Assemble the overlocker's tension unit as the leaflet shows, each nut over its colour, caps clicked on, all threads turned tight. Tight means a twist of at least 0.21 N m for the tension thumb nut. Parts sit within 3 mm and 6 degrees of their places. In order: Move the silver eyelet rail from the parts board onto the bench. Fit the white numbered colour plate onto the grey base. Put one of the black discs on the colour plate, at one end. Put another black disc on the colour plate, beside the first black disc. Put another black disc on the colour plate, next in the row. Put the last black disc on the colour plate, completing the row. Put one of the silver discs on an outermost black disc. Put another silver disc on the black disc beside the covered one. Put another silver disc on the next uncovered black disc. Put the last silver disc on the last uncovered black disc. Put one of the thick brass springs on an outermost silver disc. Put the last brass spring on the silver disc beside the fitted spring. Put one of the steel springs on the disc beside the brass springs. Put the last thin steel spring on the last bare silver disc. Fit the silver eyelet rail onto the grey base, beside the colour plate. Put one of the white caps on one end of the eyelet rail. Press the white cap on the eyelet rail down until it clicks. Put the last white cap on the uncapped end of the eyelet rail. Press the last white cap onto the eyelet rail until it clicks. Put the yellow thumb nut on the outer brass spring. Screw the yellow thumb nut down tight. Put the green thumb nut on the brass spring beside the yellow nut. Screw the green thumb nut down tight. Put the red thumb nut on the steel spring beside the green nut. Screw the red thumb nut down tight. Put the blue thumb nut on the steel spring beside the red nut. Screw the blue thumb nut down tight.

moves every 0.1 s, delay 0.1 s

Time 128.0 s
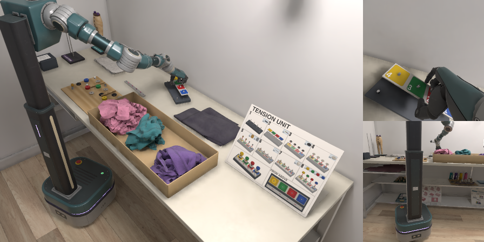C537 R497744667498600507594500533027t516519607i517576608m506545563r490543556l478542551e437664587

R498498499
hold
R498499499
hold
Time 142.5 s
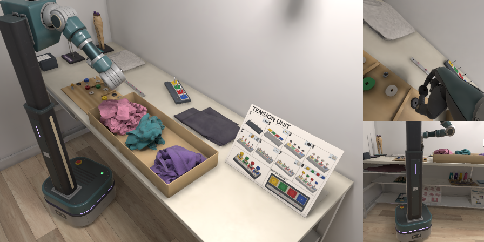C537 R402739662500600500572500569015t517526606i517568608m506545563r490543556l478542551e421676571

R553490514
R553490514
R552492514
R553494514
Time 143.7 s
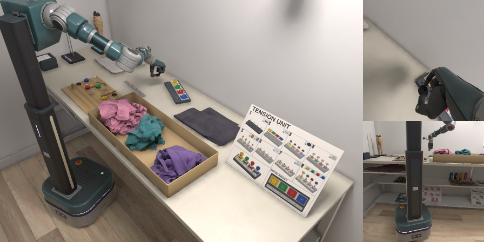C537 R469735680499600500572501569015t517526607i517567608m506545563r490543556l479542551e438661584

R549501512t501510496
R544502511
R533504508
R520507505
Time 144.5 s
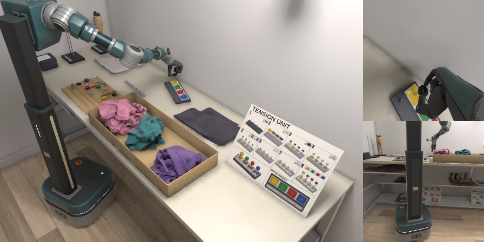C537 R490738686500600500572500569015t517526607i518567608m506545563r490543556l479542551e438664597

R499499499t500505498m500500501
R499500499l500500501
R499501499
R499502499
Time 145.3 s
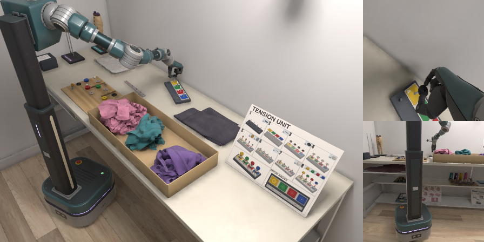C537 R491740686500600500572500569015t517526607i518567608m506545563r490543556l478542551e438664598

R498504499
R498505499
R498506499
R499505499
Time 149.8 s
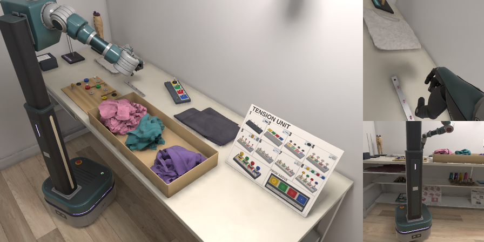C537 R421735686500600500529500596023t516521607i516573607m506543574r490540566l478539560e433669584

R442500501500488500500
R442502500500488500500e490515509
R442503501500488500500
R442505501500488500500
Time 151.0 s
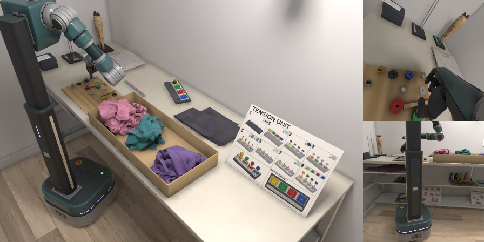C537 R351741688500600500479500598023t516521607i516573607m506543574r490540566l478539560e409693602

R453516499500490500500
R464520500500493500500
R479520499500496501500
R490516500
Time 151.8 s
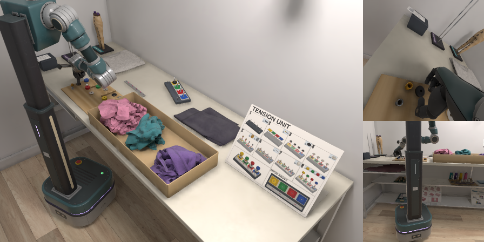C537 R333752688500600500466500594023t516521607i516573607m506543574r490540566l478539560e399697606

R499500500
R499501501
R499503502
R499504501
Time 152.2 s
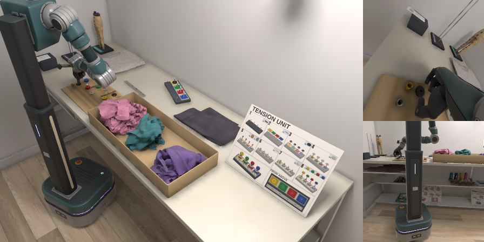C537 R333752688500600500466500594023t516521607i516573607m506543574r490540566l478539560e399697606

R498505501
R498506500
R499506499
R499506499
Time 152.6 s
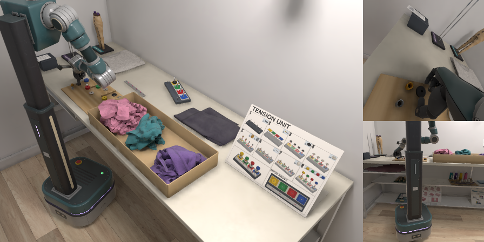C537 R333754689500600500466500594023t516521607i516573607m506543574r490540566l478539560e399698606

R499506500
R498506500
R499506500
R499506499
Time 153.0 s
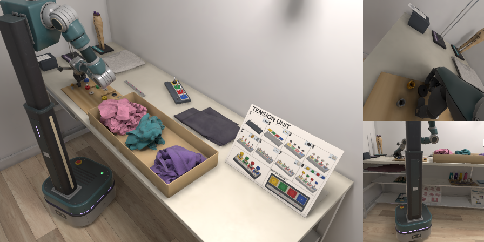C537 R333757689500600500466500594023t516521607i517573607m506543574r490540566l478539560e398698606

R499499499i500500501
R499499499
hold
hold
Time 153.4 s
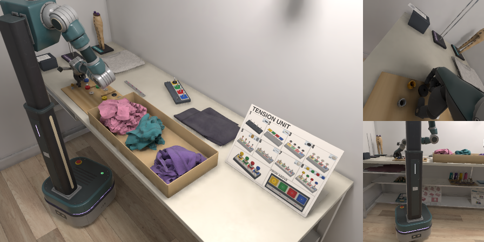C537 R333757689500600500466500594022t516521607i517573607m506543574r490540566l478539560e398698606

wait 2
Rt501505499i500496500
Rt500502499i500498499
R499501500t501505499i501495499m500500498r500500498l501500498
Rt501508498i501493497m500500497r500500497
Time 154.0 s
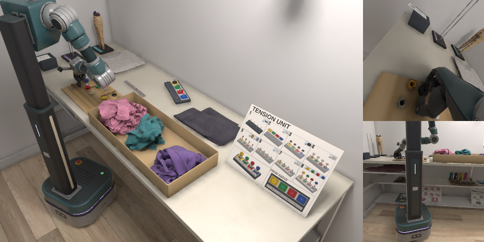C537 R333757688500600500466500594018t517524606i517570607m506543574r490540566l478539559e398698606

R499500500t501509498i501492498m500500497l501500497
Rt501508498i501493498m500500497r500500497
Rm500500497r500500497l501500498
Rt500508497i501492497m500500497r500500497l500500498
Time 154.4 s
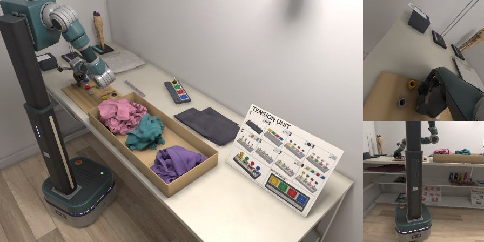C537 R333757689500600500466500594014t517527606i517568607m506543570r490540562l479539556e398698606

Ri501491497m500500497r500500497l500500498
Rt500509497m500500497r500500497l500500498
hold
Rm500500497r500501497l500501498
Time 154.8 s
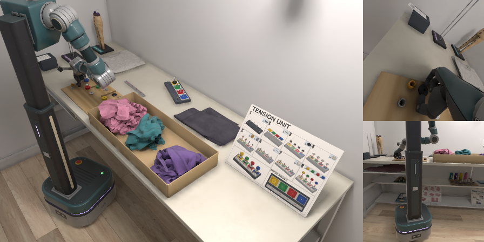C537 R333757689500600500466500594014t517527606i517568607m506543566r491540559l479540554e398698606

hold
R499497499
R500488499m500501498r499501499l500501499
R503478499500501500500
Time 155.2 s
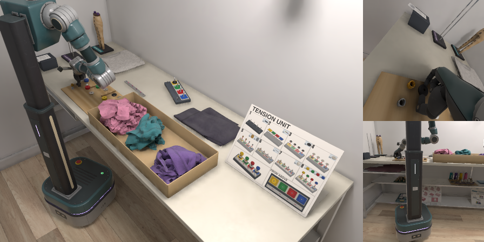C537 R333755688500600500466500594014t517527606i517568607m506544564r490541557l479541552e399698605

R512471499500503499500
R524471497500506499500m500501500r500502499
R538477496500509500500
R548484494500511500500
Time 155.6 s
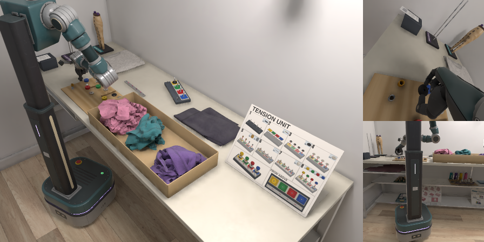C537 R342744688500600500473500596015t517527607i517568607m506545563r490543556l478541551e405695602

R553489494500512500500e529482479
R553491494500512499500e528480480
R554491495500513499500
R554491494500513500500
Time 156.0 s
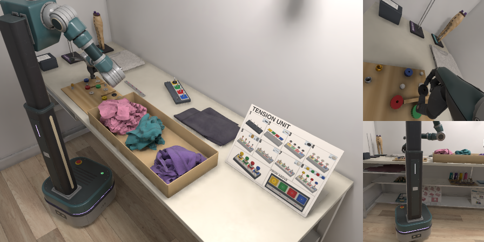C537 R365740685500600500491500600015t517527607i517568607m506545563r490543556l478541551e416687593

R554492494500512500500
R554492494500512499500
R553492494500512499500
R553493494500513500500
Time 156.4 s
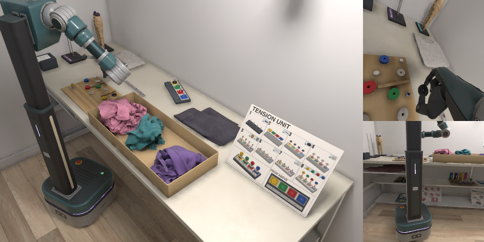C537 R387736683500600500508500600015t517527607i517568607m506545563r490543556l478541551e424678585

R554495494499513500500
R554497494500512499500e518475488
R555498494500512499500
R555499494500512499500
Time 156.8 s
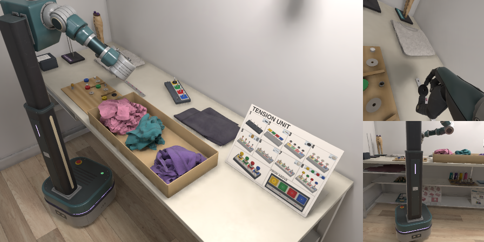C537 R410735680500600500525500597015t517527607i517568607m506545563r490543556l478541551e431669580

R554499494500513500500
R554499494500513500500
R554499494500513499500
R554499495500512499500
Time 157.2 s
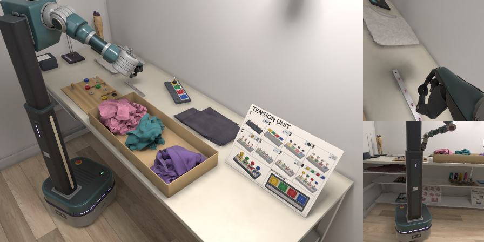C537 R433735678500600500542500591015t517527607i517568607m506545563r490543556l478541551e435662577

R554500494500512499500
R555499494500512499500
R554499493500513500500
R554499494500513500500
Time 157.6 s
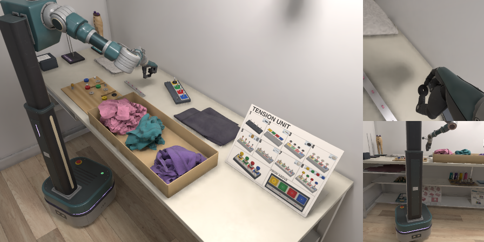C537 R456735676500600500558500582015t517527607i517568607m506545563r490543556l478541551e437659577

R554499494500512499500
R554499494500512499500
R554499494500513499500e504499513
R551501494500512499500
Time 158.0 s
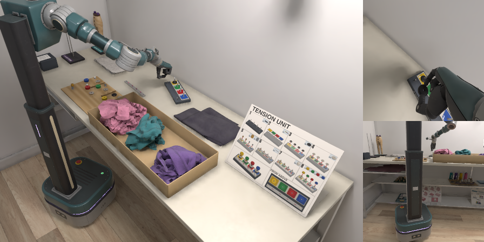C537 R479735673500600500571500570015t517527607i517568607m506545563r490543556l478541551e438658581

R545502494500510499500
R535505495500508500500
R522507497500505499500
R510507498500502499500
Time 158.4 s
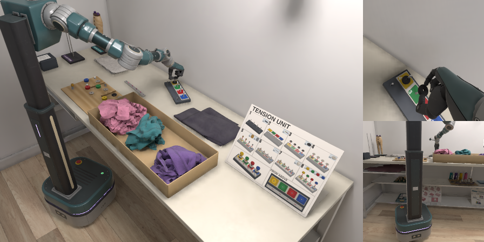C537 R495737672499600500579501562015t517527607i517568607m506545563r490543556l478541551e439660587

R502504499
hold
hold
hold
R498500499
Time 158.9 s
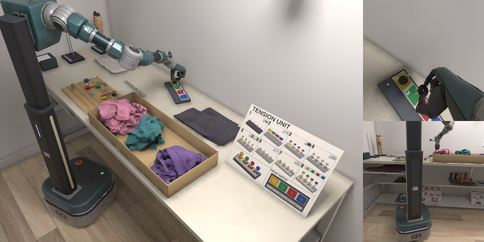C537 R496738671500600500579500561015t517527607i517568607m506545563r490543556l478541551e438661587

R498502499
R498503499
R498503499
R498502499
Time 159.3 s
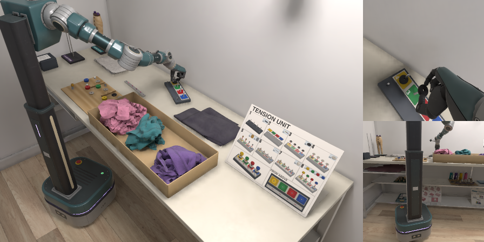C537 R495740671500600500579500561015t517527607i517568607m506545563r490543556l478541551e438661588

R498502499
R498503500
R498505500
R498505500
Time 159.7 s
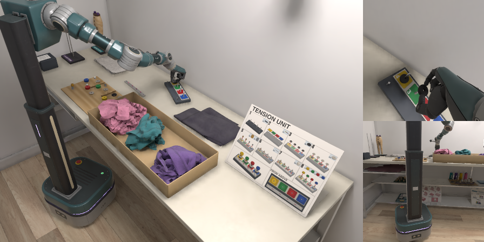C537 R495742671500600500579500561015t517527607i517568607m506545563r490543556l478541551e438662588

R499505499
R499505499
R498505499
R498505500
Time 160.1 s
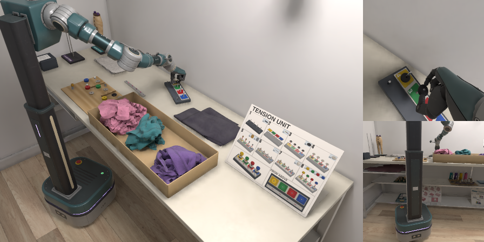C537 R495744671500600500579500562015t517527607i517568607m506545563r490543556l478541551e437664589

R498505500
R498503500
hold
hold
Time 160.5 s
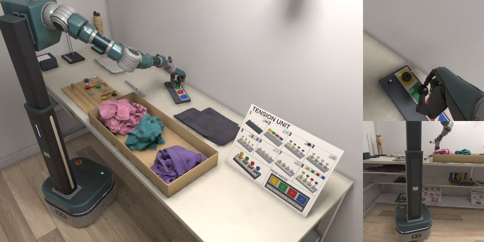C537 R495746671500600500579500561015t517527607i517568607m506545563r490543556l478541551e437664590

hold
R499505499
R499511499
R498515500
R498513500t501507497i501493497
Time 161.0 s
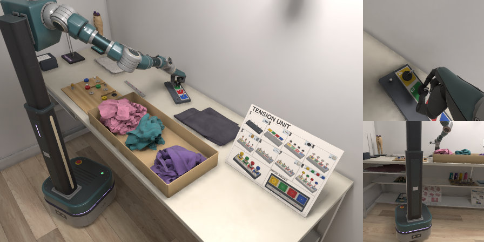C537 R495749671500600500579500561015t517527607i517568607m506545563r490543556l478541551e436666592

R498507499t500502499i500498499
Rt500499500i500501500
Rt500498500
Rt500497500i500502500
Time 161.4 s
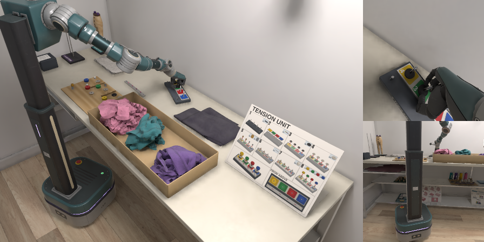C537 R495752671500600500579500561015t517527606i517568607m506545563r490543556l478541551e435667592

Rt500497500i500503500
Rt500497500m500500501
Rm500499505r500499502l500499504
Rm500498507r500498506l500499503
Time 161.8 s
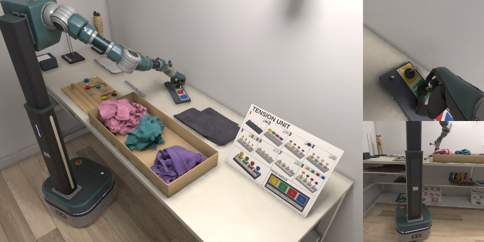C537 R495752671500600500579500561020t517523606i517571607m506545563r490543556l478541551e435667592

Rm500498508r500498504l501498506
Rm500500506r500498506l501499504
Rr500499505l501499504
R499497500t500498500i500502500m500500502l500500502
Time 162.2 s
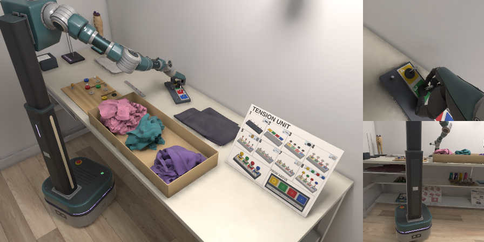C537 R495752671500600500579500561020t517522606i517571607m506543572r490540562l479539557e435667592

R498489500m500500501l500500502
R498479500m500500501r500500501l500500501
R495470498500501500500
R490466496500503500500
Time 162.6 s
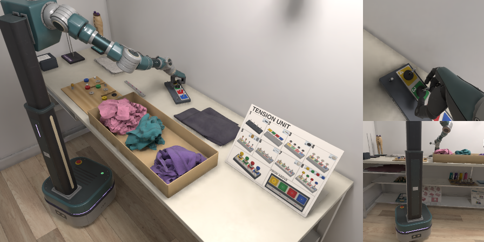C537 R495746671500600500579500561023t517521606i517573607m506544574r490540565l479539560e437664589

R479469491500506500500
R467477487500509500500
R456487483500512500500
R450494480500513500500
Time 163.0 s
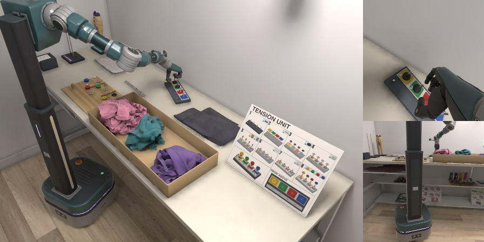C537 R486735667501600500585499553023t517521606i517573607m506544574r490540566l479539560e437659578

R447499479500514501500e495495479
R446500479500514501500
R446501479499514500500
R446501479499514500500
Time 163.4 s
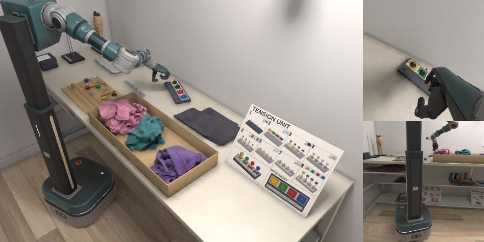C537 R465735659500600501593500536023t517521606i517573607m506544574r490540566l479539560e434658570

R446500479499514500500
R447500478500514501500
R447502478500514501500
R447505479499514500500e484519495
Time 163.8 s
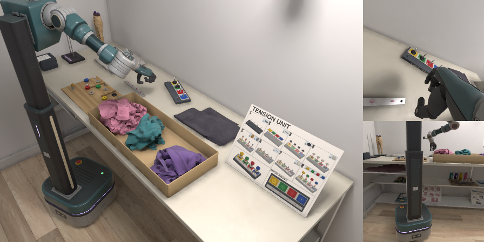C537 R444734650500600501599500517023t517521606i517573607m506544574r490540566l479539560e429663565

R446507479499514500500
R447508480499514500500
R447510479499514501500
R447510479499514500500
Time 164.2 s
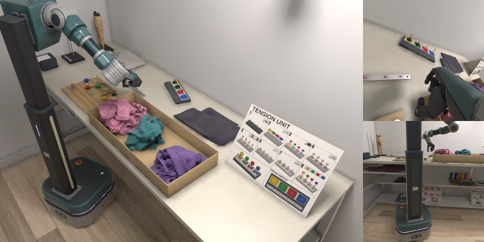C537 R423737642500600500600500497023t517521606i517573607m506544574r490540566l479539560e419673564

R447510479500514500500
R448510479500514500500e467523496
R449511479499514500500e466521496
R450514481499513500500e464519496
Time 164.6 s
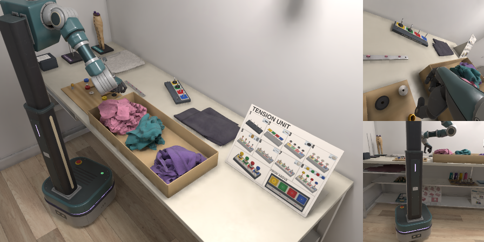C537 R402741633500600501597500477023t517521606i517573607m506544574r490540566l479539560e405683562

R457518484500511500500e466515496
R467521487500508500500
R481521492499505500500
R492517497
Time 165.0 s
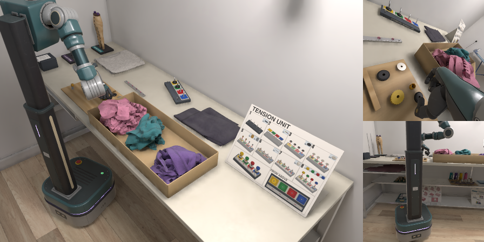C537 R386749627500600500593500464023t517521606i517573607m506544574r490540566l479539560e393688561

R498510501
hold
hold
hold
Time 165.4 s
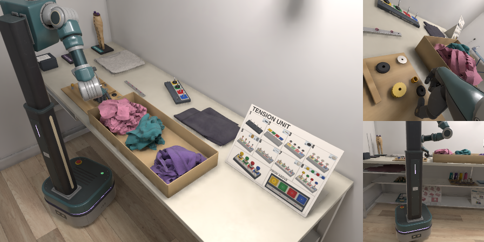C537 R385752626500600500593500463023t517521606i517573607m506544574r490540566l479539560e392689561

hold
hold
R500500501
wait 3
R500500500
R501500499
R501500497
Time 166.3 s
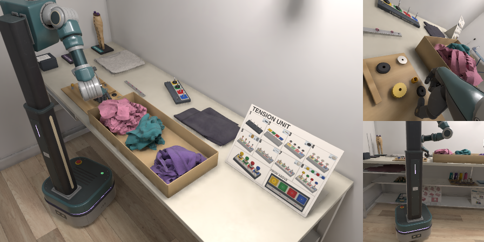C537 R385752626500600500593500463023t517521606i517573607m506544574r490540566l479539560e393689561

R501501497
R500502498
R500504499
R499505500
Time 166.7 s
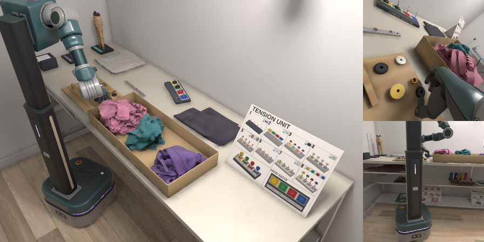C537 R386753625500600500593500463023t517521606i517573607m506544574r490540566l479539560e393688560

R499505500
R499505500
R499505500
R499505501
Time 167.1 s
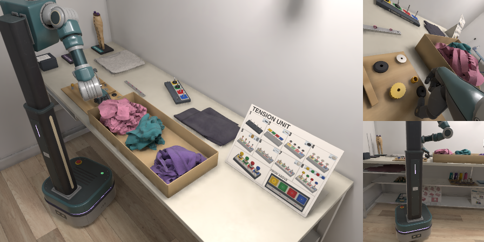C537 R386755625500600500593500463023t517521606i517573607m506544574r490540566l479539560e392689560

R499505501
R500505501
R500505500
R499505500
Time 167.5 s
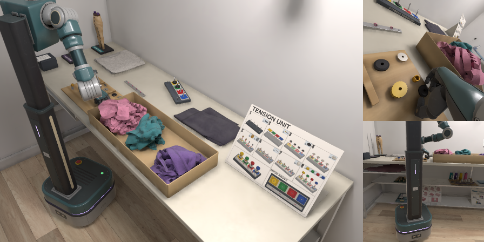C537 R386757625500600500593500463023t517521606i517573607m506544574r490540566l479539560e392689561

R499500500i499500501
hold
hold
hold
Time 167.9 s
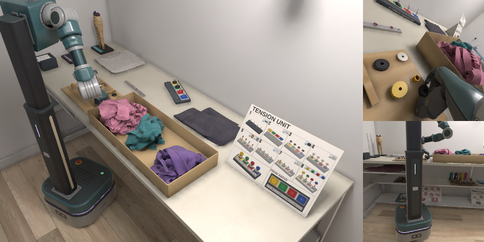C537 R386757625500600500593500463023t517520606i517573607m506544574r490540566l479539560e392689561

hold
R499500501
Rt500503500i500498501
Rt500501500i500499500
R499501500t500504499i501496499m500500499r500500499l500500499
Rt500507498i501493497m500500497r500500497l501500497
Rt500509498i501491497
R499500501t501508498i501493498m500500497r500500497l501501497
